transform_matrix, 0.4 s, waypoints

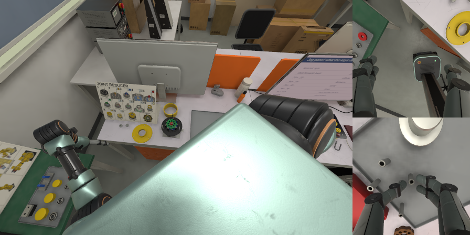R 208 -541 43, 5 4 -100, 94 33 6, 18, tips 0 -18 146, 12 17 147, -12 17 146. L 501 199 243, 0 0 -100, -16 -99 0, 126, tips 0 75 145, 12 -74 147, -12 -74 147. Base. Camera 105 -42 886, 39 -30 -87, -60 -80 0
right matrix: -0.327 0.943 0.053 0.208 0.945 0.325 0.043 -0.541 0.023 0.064 -0.998 0.043; gripper: 0.018; thumb: 0.000 -0.018 0.146; index: 0.012 0.017 0.147; middle: -0.012 0.017 0.146
left matrix: 0.987 -0.159 -0.003 0.501 -0.159 -0.987 0.000 0.199 -0.003 0.001 -1.000 0.243; gripper: 0.126; thumb: 0.000 0.075 0.145; index: 0.012 -0.074 0.147; middle: -0.012 -0.074 0.147
base: 0.000 0.000 0.000

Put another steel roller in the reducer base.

right matrix: -0.327 0.943 0.054 0.208 0.945 0.325 0.042 -0.541 0.022 0.064 -0.998 0.043; gripper: 0.004; thumb: 0.000 -0.009 0.146; index: 0.012 0.009 0.147; middle: -0.012 0.011 0.147
left matrix: 0.987 -0.159 -0.003 0.501 -0.159 -0.987 -0.001 0.199 -0.003 0.002 -1.000 0.243
